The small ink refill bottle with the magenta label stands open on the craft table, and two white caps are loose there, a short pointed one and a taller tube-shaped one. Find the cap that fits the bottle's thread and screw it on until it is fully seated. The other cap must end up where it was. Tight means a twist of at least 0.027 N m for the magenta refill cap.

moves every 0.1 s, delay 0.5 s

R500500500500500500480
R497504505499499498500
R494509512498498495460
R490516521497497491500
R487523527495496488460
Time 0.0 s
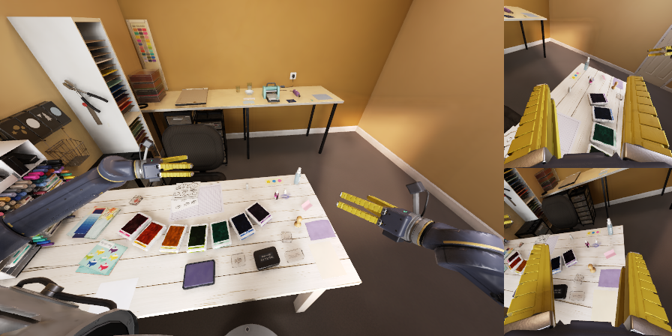C541 R583608336461538584589540523110e660609224 L442608380589521540546465418110e347598281

R484528532494495487460
R483530536493495486460e479516552
R482532537493495486460e475516553
R482533538493496487467
R483534537493496488500
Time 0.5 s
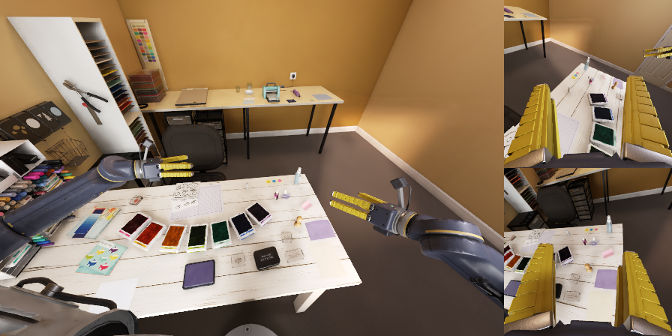C541 R579615345463546580592530525090e656613236 L442608380589521540546465418110e347598281

R483535537492497489500
R483535536492497490500
R484535536493498491500e468508538
R484536535493498492500e467509534
R484536535493499494500e466507533
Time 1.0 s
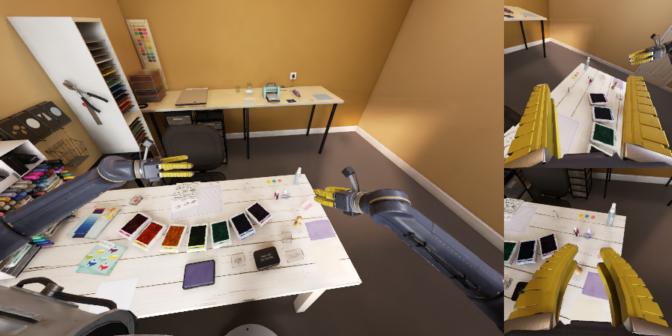C541 R569632364469564570594511531032e644620263 L442608380589521540546465418110e347598281

R486534533494499495500
R488530529495500496500
R490525523495500498500
R493519517497501499500
R496512510498501499500
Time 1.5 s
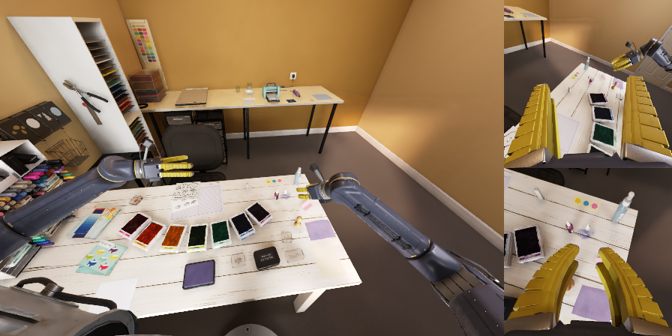C541 R561651384477577559594501535032e627624283 L442608380589521540546465418110e347598281

hold
R500500501
hold
hold
R499503503501498501500
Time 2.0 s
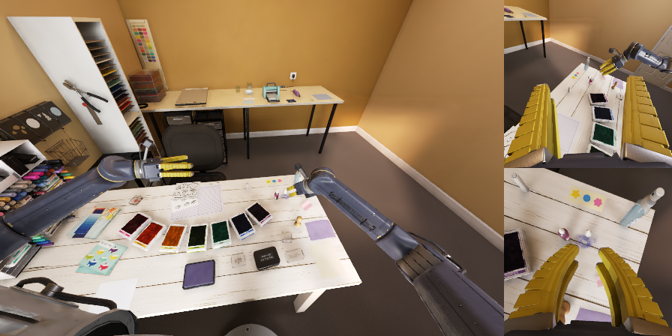C541 R556663395480583552593500536032e616624293 L442608380589521540546465418110e347598281

R497507509501495501500
R495511515501493500500
R494513518501491500500
R493516520501490501500
R492518522502489501500
R491519521502491501500
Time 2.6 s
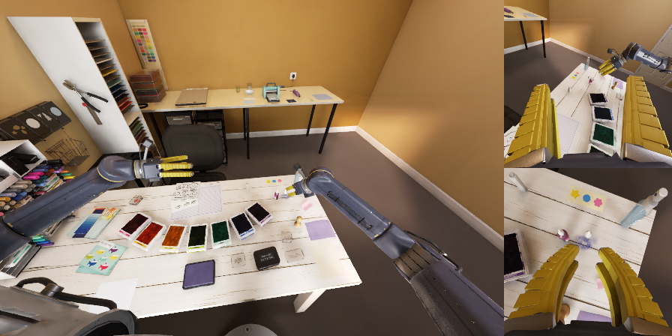C541 R555664396479582553593500537032e615624294 L442608380589521540546465418110e347598281

R491519518501493501500e482496513
R492518514501496500500e491485517
R493515511501498500500e501471521
R495511508e504467521
R498508505e503470518
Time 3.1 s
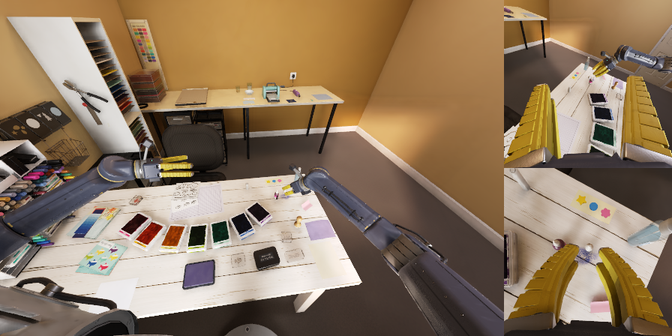C541 R551674408468581549584500554032e607623301 L442608380589521540546465418110e347598281

R500505503e501480511
Re501491505
hold
R500500499500500500468
R500500500
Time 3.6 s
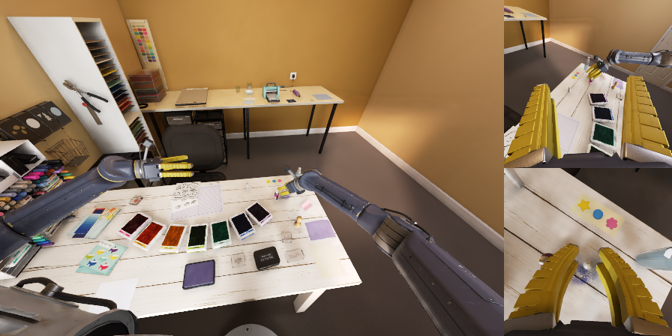C541 R547681413466580549582500558032e605610311 L442608380589521540546465418110e347598281

hold
hold
hold
hold
hold
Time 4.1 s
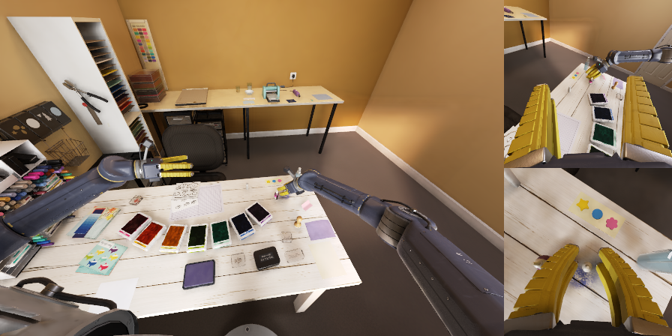C541 R548682414466580549582500558032e606608312 L442608380589521540546465418110e347598281

hold
hold
hold
R500491499
R500480499500501500500
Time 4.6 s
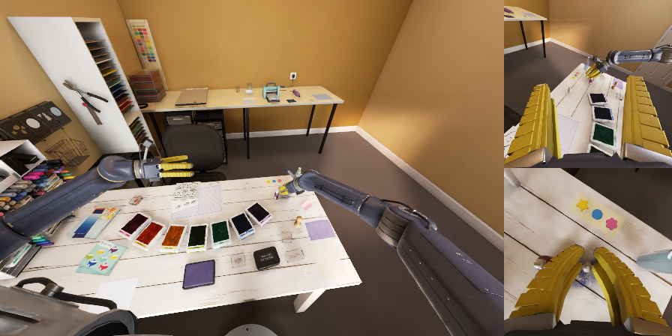C541 R548681414466580549582500557015e606608312 L442608380589521540546465418110e347598281

R502470499
R501465496499501500500
R496465491499502500500
R488470485500502500500
R481485479500502500500
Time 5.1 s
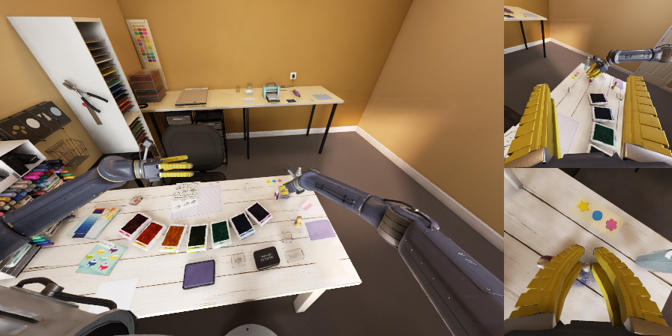C541 R548677414466580549582500557014e608606312 L442608380589521540546465418110e347598281

R478498477499502500500
R479504481499502500500
R483503487
R491501494500501500500
R497500498
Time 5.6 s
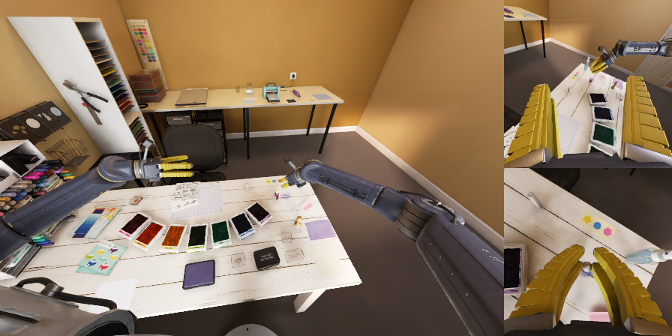C541 R544662408468580550584500554014e615599311 L442608380589521540545465418110e347598281

hold
R500500500
R500500501
R497502504501500499500
R495503508501500498500
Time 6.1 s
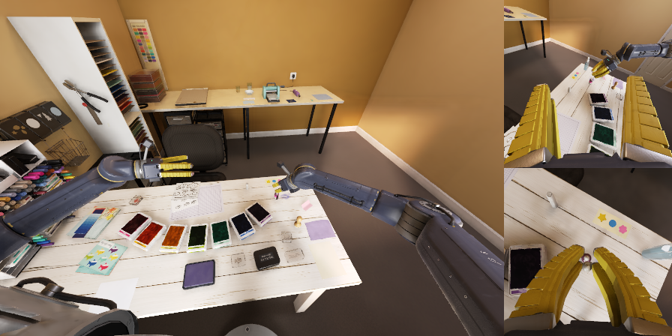C541 R537663401469581551586500552014e614601311 L442608380589521540546465418110e347598281

R495505508501500497500
R497505507501500497500
R498507504
R499508502
R500508500
R500507500
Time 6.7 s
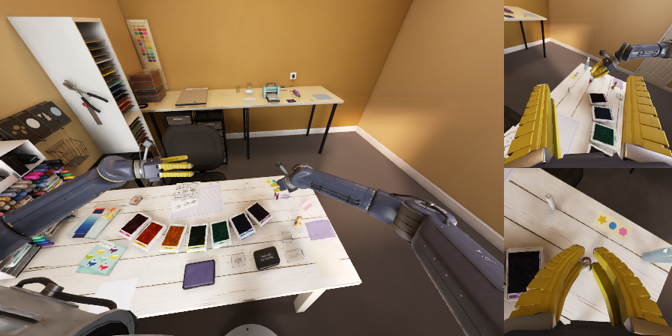C541 R535664404471581551585497552014e611601312 L442608380589521540546465418110e347598281

R500507500
R500507499
hold
R500501500
hold
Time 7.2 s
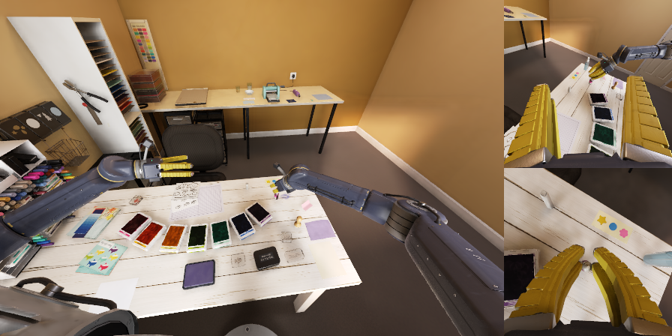C541 R535668405472581552585496552014e609603313 L442608380589521540546465418110e347598281

hold
R500502500
R500503500500501500500
R501503500500505500500
R501503500500511500500
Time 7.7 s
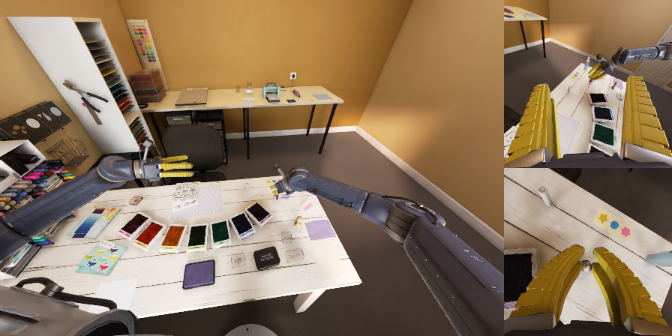C541 R535670405473581552585496552014e608604313 L442608380589521540546465418110e347598281

R502504501500518500500
R503504501500525500500
R504504501500532500500
R504504500500535500500
R504504500500537499500
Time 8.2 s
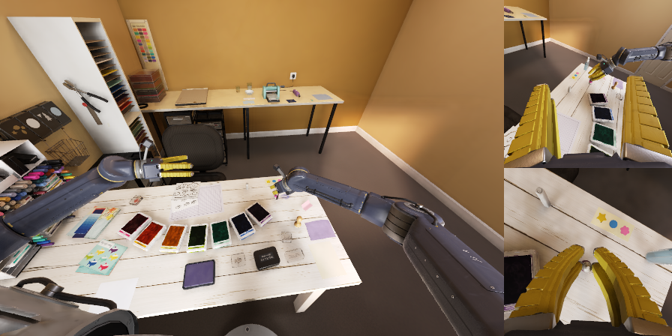C541 R535670405476581554589496545015e608605312 L442608380589521540546465418110e347598281

R504504500500537499500
R504503499500537499500
R505503498500537499500
R504503497500537499500
R503503497500537500500
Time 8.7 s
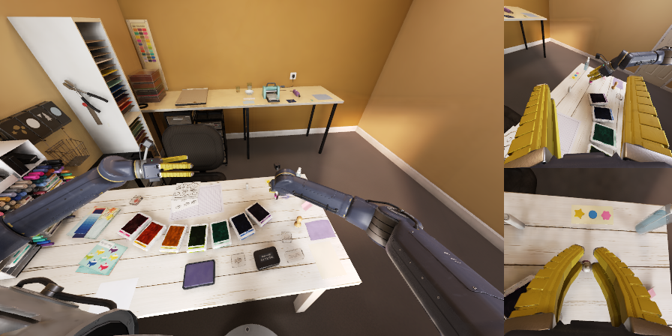C541 R537670406512581557599496485015e596612314 L442608380589521540546465418110e347598281

R503503497500537500500
R503503496500537499500
R502503496500534499500
R501503496500530499500
R501503496501522499500
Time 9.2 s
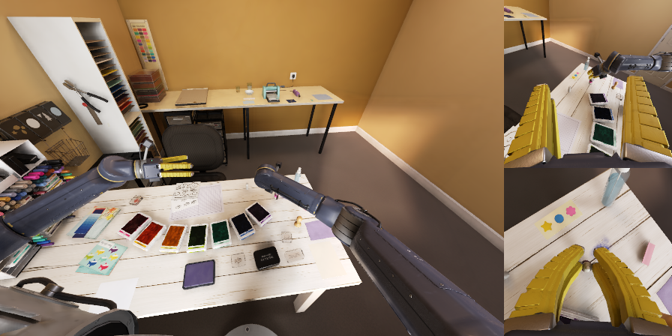C541 R539670405542581540573496432014e572615318 L442608380589521540546465418110e347598281

R500503497501515500500
R501501498500508500500
R500500499500503500511
R500500500500501500500
hold
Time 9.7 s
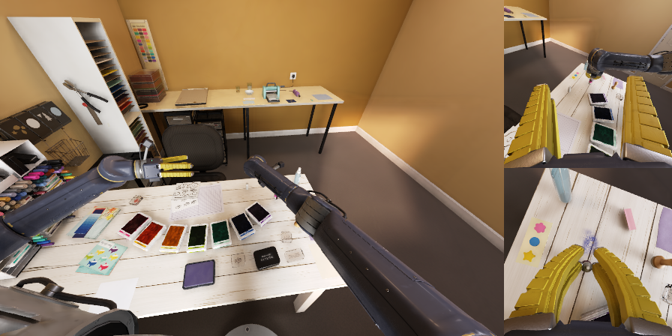C541 R540670403558581512526496404015e546606322 L442608380589521540546465418110e347598281

hold
hold
hold
R500500500500499501500
R501500501500493504500
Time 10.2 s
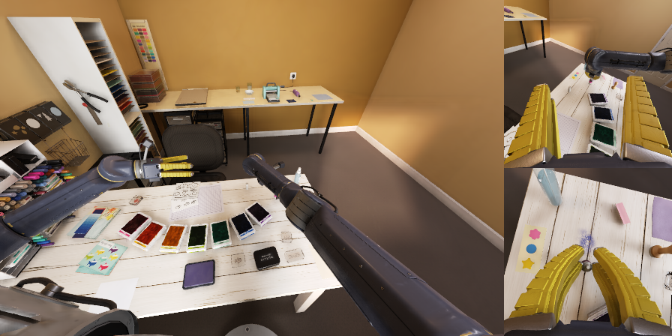C541 R540670403558581508519496402018e542603323 L442608380589521540546465418110e347598281

R502501502500488508500e545520496
R503501503500485510500
R501500504498475512500
R498500505493462514500
R497500505490455513500e550500497
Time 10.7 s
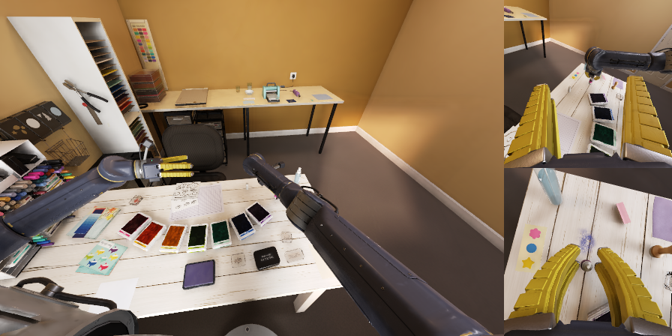C541 R540670403554583511525497403027e546606322 L442608380589521540546465418110e347598281

R495500504488454512500e537492501
R494500503487454510497e522487504
R494500502485455507500e506484508
R494500502485455505500
R493499501488453502496
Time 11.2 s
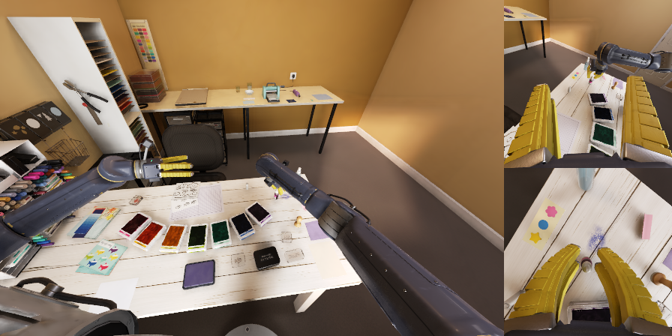C541 R539670405527593525570499429027e572612319 L442608380589521540546465418110e347598281

R494499499492451500500
R495499498496458500497
R496500499499468500500
R498500499500481500500
R499500500
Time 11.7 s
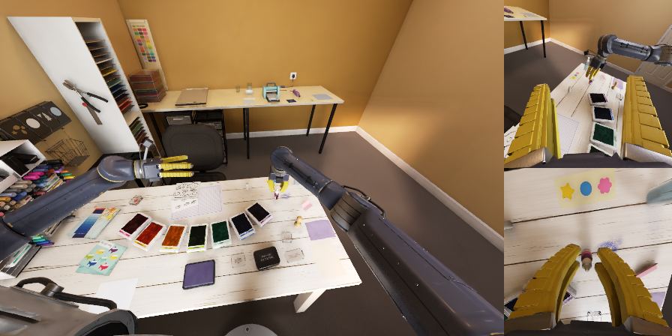C541 R536670406500600510600500505025e574604323 L442608380589521540546465418110e347598281

hold
hold
R500500499
R500500499500500500476
hold
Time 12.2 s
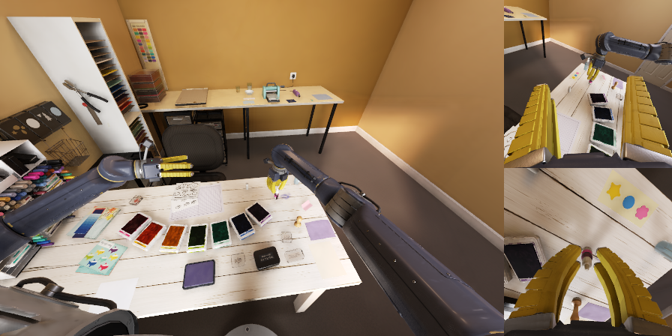C541 R535670405496600505585500552024e572603324 L442608380589521540546465418110e347598281

hold
hold
hold
hold
hold
hold
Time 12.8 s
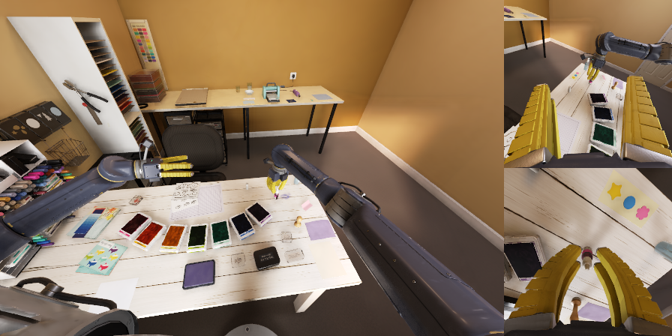C541 R535670405496600505585500552024e572603324 L442608380589521540546465418110e347598281

R501502500500501500500
R501503500500506500500
R502505500500512500500
R503505500500521500500
R504505500500529500500
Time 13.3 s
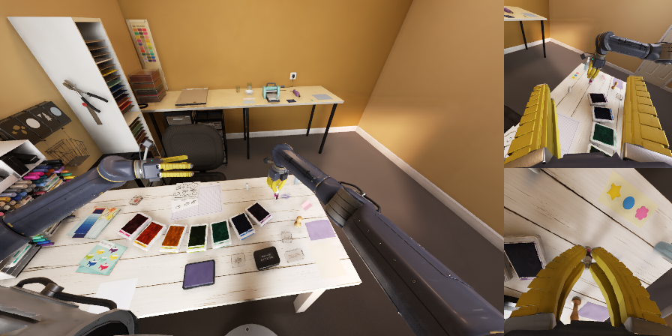C541 R534670405496600505585500552006e572603324 L442608380589521540546465418110e347598281

R506505500500539500500
R507505499500546500500
R507505498500550500500
R507505497500550499500e501500500
R506505496500551499500
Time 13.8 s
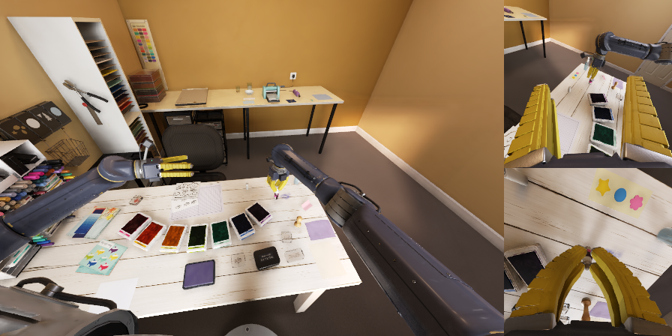C541 R535670406498600506597500526006e572603324 L442608380589521540546465418110e347598281

R506505495500551500500
R505505494500551500500
R504505493500551500500
R502504493499551499500
R502505493499551499500
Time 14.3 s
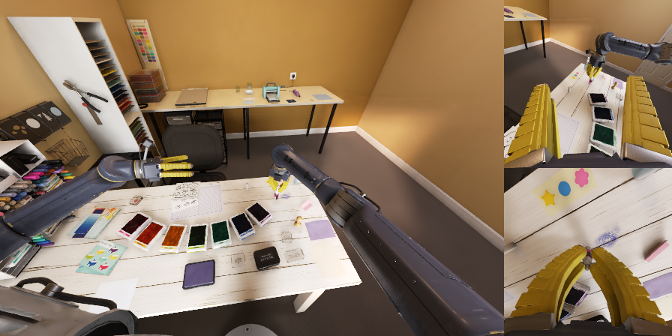C541 R539670405504600505581500441006e572603324 L442608380589521540546465418110e347598281

R500505492499551499500
R499505492500551500500
R498505493500551500500e500501499
R497505493499551500500
R496505494499551500500
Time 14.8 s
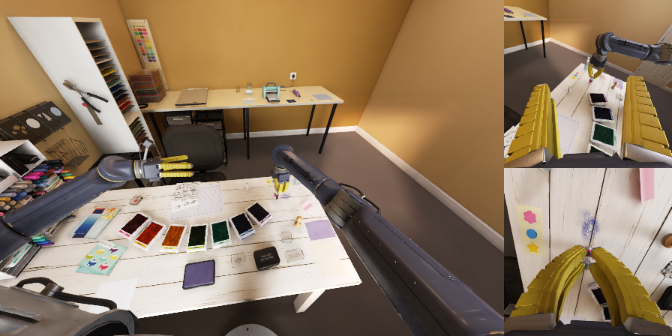C541 R540670402506600500501500400006e571604324 L442608380589521540546465418110e347598281

R495506495499551500500
R495507496499551500500
R494508496499551500500
R494510497499551500500
R494511498499551500500
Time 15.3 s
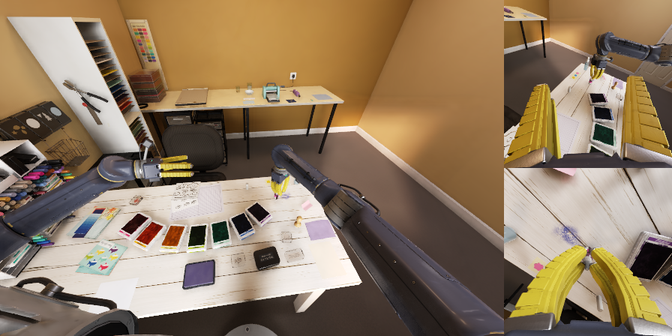C541 R539670399503600495415500447006e571605323 L442608380589521540546465418110e347598281

R495511500499551501500
R495510501499551501500
R496510501499551501500e499502499
R496510502499549501500
R498510502499543501500
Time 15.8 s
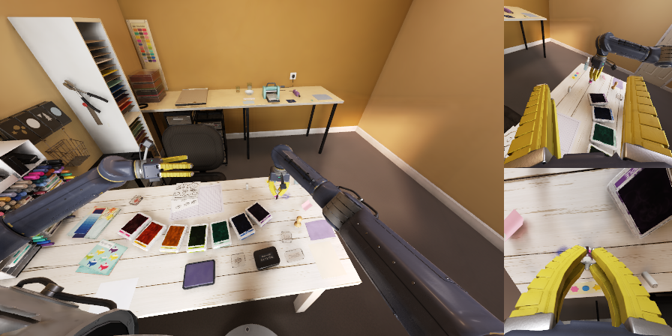C541 R535671399499600495404500527006e570606323 L442608380589521540546465418110e347598282

R499510502499535501500
R499510501499526501500
R500510500499518501500
R500510499499510501500
hold
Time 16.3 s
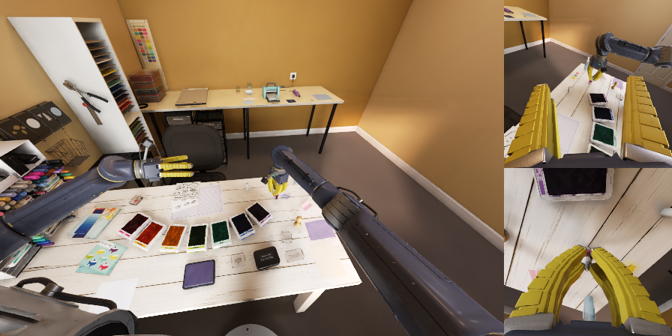C541 R533671401495600498459499591006e570607323 L442608380589521540546465418110e347598282

hold
R500506498
R500503498499501501524
hold
R500504499
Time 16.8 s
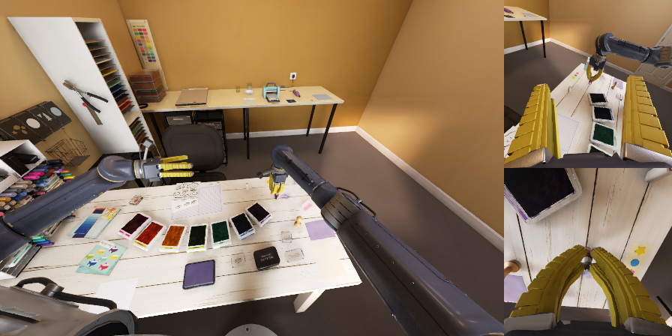C541 R533671402494600500485499599006e569607323 L442608380589521540546465418110e347598282

hold
hold
hold
R500497500500499500500
R500488500500496500500
